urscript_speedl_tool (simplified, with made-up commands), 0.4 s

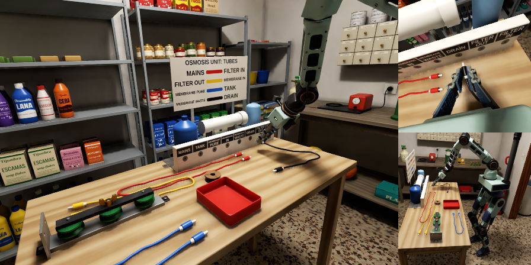R 264 317 860, -34 78 52, 84 0 55, 14. Camera 379, -1 30 95, 100 4 0

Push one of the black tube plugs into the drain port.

speedl(in_tool([0.007, 0.000, 0.006, 0.00, 0.00, 0.00]), a=5)
rq_move(255)
